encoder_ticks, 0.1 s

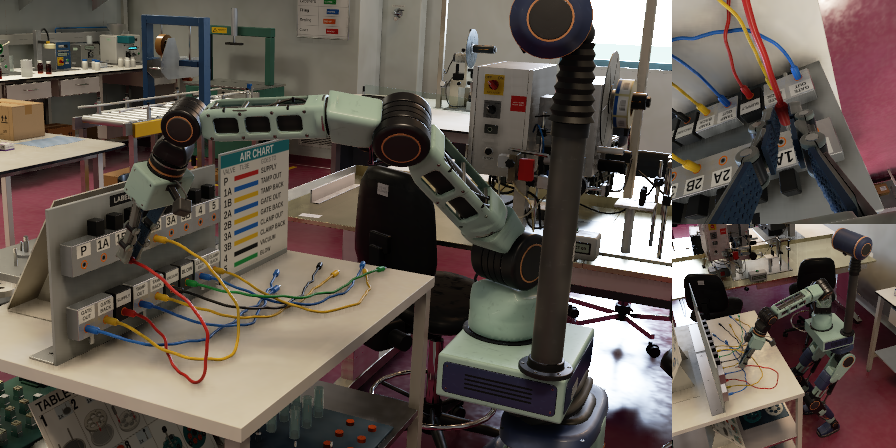R joints -66 44 -54 67 20 58 30, 629 332 231, 49 -7 -87, 14 99 0, 13. Torso joints 317. Base. Camera -333 1477 678, 42 -87 -26, -89 -44 3
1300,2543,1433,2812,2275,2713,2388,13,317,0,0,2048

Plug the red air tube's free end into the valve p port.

1363,2577,1482,2753,2297,2694,2326,0,317,0,0,2048
